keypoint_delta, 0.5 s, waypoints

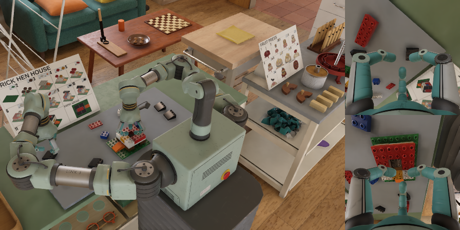R -128 1032 1070, 1 100 1, 14 1 -99, 29, tips 0 -24 133, 20 10 133, -18 12 132. L -446 1014 937, 0 100 0, -95 1 -31, 32, tips 0 24 132, 21 -12 132, -20 -12 132. Base. Camera 1965, 4 65 76, 100 -6 0

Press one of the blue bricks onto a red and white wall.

R523520624516501504483500492t500499499i502503500m497501500 L500500501496500498505500501t500500500i499500500m500500500 B500500500
